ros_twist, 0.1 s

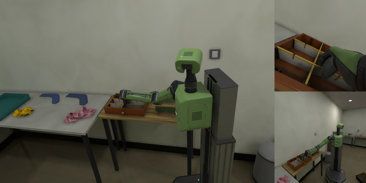R 461 -645 63, 15 -15 -98, -39 -92 8, 14, tips 15 33 124, 23 62 126, 6 61 126, -10 38 65. Base. Camera 348 988 1068, 0 -88 -48, -99 7 -12

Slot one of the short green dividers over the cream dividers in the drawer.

twist: {linear: {x: 0.000, y: -0.001, z: 0.050}, angular: {x: 0.00, y: 0.00, z: 0.00}}
gripper: {position: 0.014}
thumb: {thumb_x: 0.000, thumb_y: 0.000, thumb_z: 0.000}
index: {index_x: 0.000, index_y: 0.000, index_z: 0.000}
middle: {middle_x: 0.010, middle_y: -0.008, middle_z: 0.000}
ring: {ring_x: 0.000, ring_y: 0.000, ring_z: 0.000}
cmd_vel: {linear: {x: 0.000, y: 0.000}, angular: {z: 0.00}}
